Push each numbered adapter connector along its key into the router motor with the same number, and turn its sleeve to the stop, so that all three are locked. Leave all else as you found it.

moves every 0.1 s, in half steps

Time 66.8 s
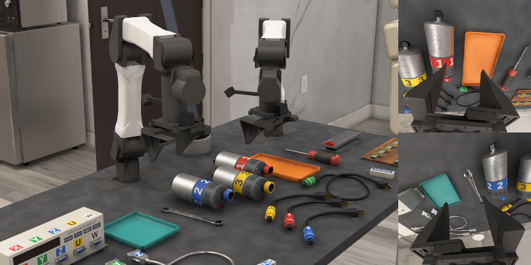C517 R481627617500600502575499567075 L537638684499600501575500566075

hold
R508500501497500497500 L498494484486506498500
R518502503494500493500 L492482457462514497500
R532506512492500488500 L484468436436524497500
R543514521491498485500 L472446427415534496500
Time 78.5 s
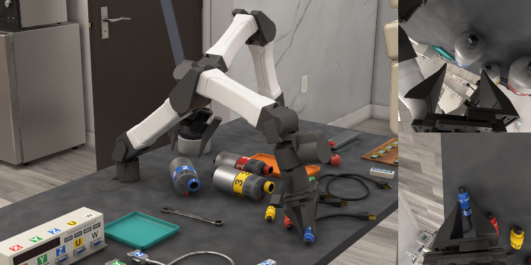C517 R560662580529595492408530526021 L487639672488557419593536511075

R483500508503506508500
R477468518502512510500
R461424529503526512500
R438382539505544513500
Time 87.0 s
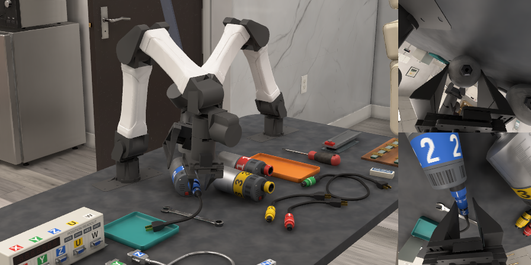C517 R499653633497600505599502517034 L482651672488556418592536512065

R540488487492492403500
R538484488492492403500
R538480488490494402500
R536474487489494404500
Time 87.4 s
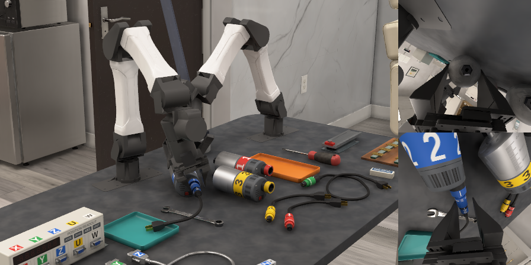C517 R500653632536593503592464515034 L482651672488556418592536512065

R533472488489496404500
R528476490490498407500
R523482492494500408500
R517486496498504419500
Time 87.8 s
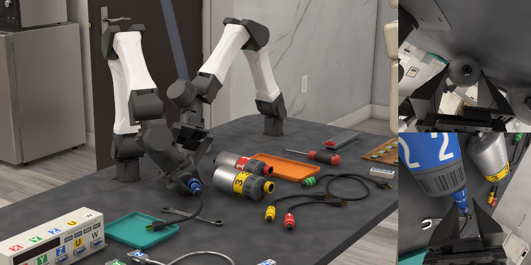C517 R501653632568573500573432511034 L482651672489556418592536512065

R512488498502506429500
R506494502506506446500
R501500507506506461500
R499500506504504476500
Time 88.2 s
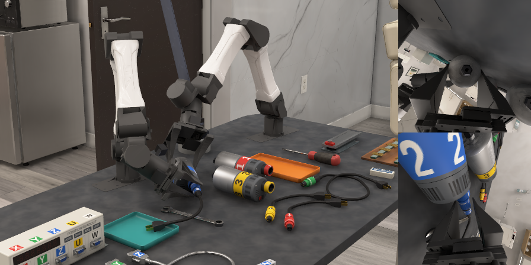C517 R501654632585553498553416504034 L482651672489556418592536512065

hold
hold
hold
R502498501502502494467
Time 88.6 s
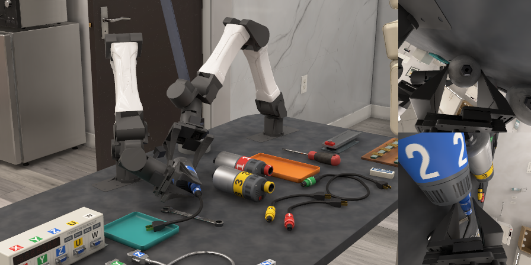C517 R501654632587549497549413504034 L482651672489556418592536512065

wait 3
R502500510506500496500 L500524504503500497500
R503500538514494497500 L515540506506498492500
R505498574528488497500 L534560506510494482500
R504492617549484497500 L573574492509482473500
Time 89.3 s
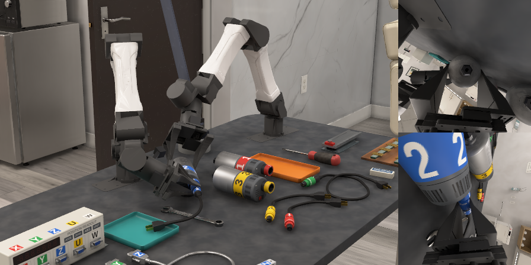C517 R501654633587549498549413505021 L483652672489556418592536512065

R498484662574480495500 L612588476509470465500
R494474702601480493500 L652600465507458453500
R487464734625478493500 L688610457507448444500
R483458747638480494500 L705612453506444440500
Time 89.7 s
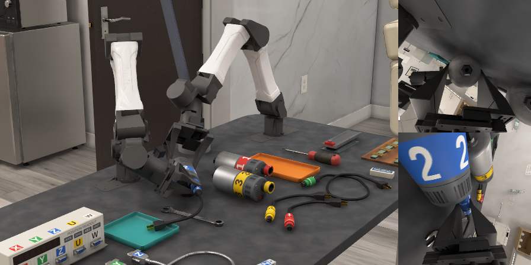C517 R502653635588548499548413505021 L484652672490557418592536514065

R483454749641480495500 L716612449505442437500
R481456748641480495500 L716612449505442437500
R479462748641480501500 L711610449
R474474739633480515500 L696606453505448441500
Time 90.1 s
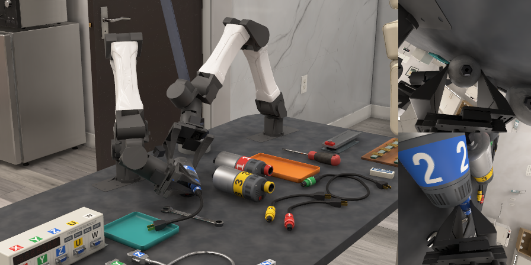C517 R502653636588548500548412505021 L485653672491557419592535515065

R467488725621480532500 L673598457505454448500
R462506697601482550500 L636588467505464457500
R458520660577486564500 L596574480505476467500
R461524612552494568500 L557564498508488477500
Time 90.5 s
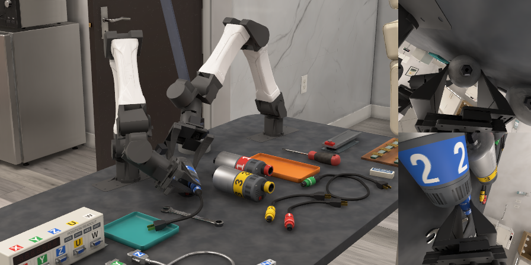C517 R501654636581558500558419507021 L484652672491557418592535514065

R466522564524498565500 L524554515509498484500
R480512526505502554500 L507538514506502492500
R494502493491502542500 L493524510502504496500
R499498487490502528500 L493520510501504498500
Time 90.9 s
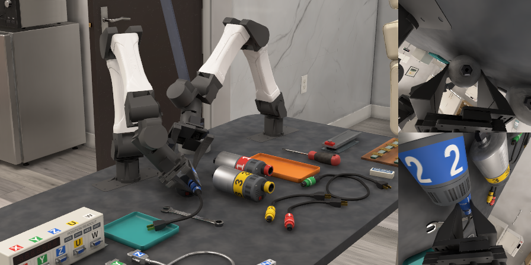C517 R500655635566575496575435512021 L483652672489556418592536513065

R501496487
hold
L499522506
hold
